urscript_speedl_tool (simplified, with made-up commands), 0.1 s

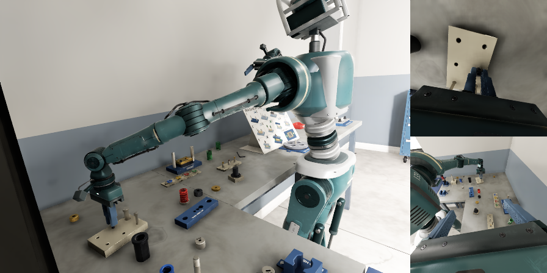R 265 -5 1219, -62 44 -65, -76 -11 64, 110. L -331 413 640, 1 100 0, -81 1 58, 12. Base. Camera 461, -2 24 97, 100 8 0

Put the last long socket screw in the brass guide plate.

right: speedl(in_tool([0.000, 0.000, 0.000, 0.00, 0.00, 0.00]), a=5)
right: rq_move(0)
left: speedl(in_tool([0.000, -0.001, -0.040, 0.00, 0.00, 0.00]), a=5)
left: rq_move(255)
set_base([0.000, 0.000, 0.00])
